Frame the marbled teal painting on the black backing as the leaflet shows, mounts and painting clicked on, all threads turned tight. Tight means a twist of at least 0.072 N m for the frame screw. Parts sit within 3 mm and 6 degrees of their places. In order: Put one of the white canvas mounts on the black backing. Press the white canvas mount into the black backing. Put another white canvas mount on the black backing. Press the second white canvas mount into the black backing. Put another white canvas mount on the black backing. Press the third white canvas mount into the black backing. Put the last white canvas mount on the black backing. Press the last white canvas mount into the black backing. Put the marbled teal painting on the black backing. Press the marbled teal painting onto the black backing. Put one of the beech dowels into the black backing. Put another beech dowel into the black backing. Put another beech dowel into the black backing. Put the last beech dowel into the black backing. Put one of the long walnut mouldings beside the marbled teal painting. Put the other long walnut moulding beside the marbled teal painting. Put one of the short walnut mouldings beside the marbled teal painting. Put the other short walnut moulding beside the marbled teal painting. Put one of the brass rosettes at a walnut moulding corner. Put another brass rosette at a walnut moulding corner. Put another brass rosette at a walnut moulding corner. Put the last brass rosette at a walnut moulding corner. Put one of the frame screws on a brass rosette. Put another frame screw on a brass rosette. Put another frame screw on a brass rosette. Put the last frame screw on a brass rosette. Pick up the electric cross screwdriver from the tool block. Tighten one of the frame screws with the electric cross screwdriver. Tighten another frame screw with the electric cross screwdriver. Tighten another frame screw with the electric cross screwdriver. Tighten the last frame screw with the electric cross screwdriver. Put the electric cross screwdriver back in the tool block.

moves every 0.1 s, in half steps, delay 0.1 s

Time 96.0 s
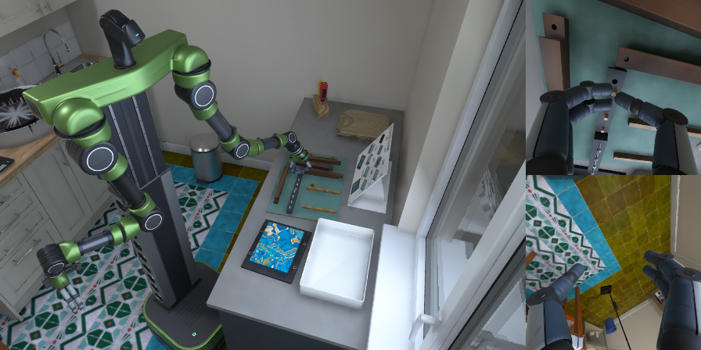C542 R315807429517594470575468442084t500449646i512550647m488550647e380763493 L538844639500600500599500484002t500510629i512491631m488492631e458759588

L442466389504544502500
L444466370504546502500
L448468361503544504500
L457472356503542504500
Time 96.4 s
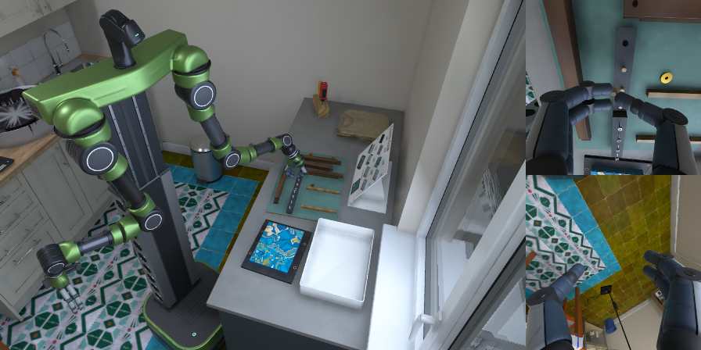C542 R314808429517594470575468442084t500449646i512550647m488550647e380763493 L529840622499600503593502462002t500510629i512491631m488492631e445764575

L463476354503542504500
L468482352502540501500
L473488350502540501500
L478496350502540501500
